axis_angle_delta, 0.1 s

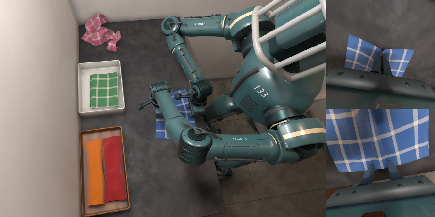R 251 -62 15, 6 0 -100, 1 -100 0, 37. L 398 -63 44, -5 0 -100, 0 -100 0, 4. Camera 511 372 1063, -12 -40 -91, -99 15 6

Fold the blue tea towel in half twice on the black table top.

right position: 0.0 0.0 -0.3; rotation: 0.14 -0.92 -0.36 0.1; gripper: 3.7
left position: -0.1 0.0 0.6; rotation: -0.04 0.76 0.64 0.1; gripper: 0.3
